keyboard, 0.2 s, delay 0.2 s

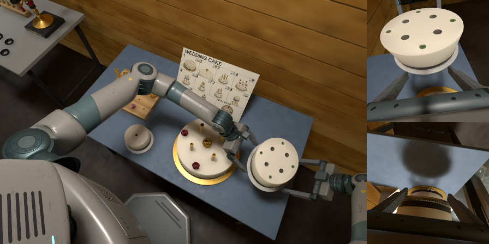R 419 935 201, -57 76 31, -49 0 -87, 128. L 265 938 288, 56 77 -31, -48 1 -87, 128. Base. Camera 1116, -3 90 44, 100 3 0

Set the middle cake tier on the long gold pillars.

R> a33 r7 w16 i2 j3 L> a36 r7 w19 k2 l3
